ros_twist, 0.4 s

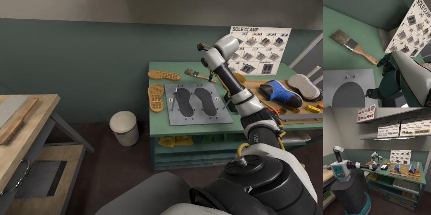R 454 -596 103, -5 -2 -100, 50 -86 -1, 44, tips 15 6 124, 15 87 125, 6 43 74, -10 41 66, -22 39 59. Base. Head -30 45. Camera 116 -47 496, 53 -35 -77, -50 -87 5

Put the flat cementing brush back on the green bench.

twist: {linear: {x: 0.096, y: -0.184, z: -0.025}, angular: {x: 0.06, y: -0.08, z: 0.02}}
gripper: {position: 0.025}
thumb: {thumb_x: 0.003, thumb_y: 0.029, thumb_z: -0.002}
index: {index_x: 0.003, index_y: -0.029, index_z: -0.002}
middle: {middle_x: 0.000, middle_y: 0.000, middle_z: 0.000}
ring: {ring_x: 0.000, ring_y: 0.000, ring_z: -0.003}
little: {little_x: 0.002, little_y: 0.000, little_z: -0.003}
cmd_vel: {linear: {x: 0.000, y: 0.000}, angular: {z: 0.000}}
head: {pan: 0.00, tilt: 0.00}
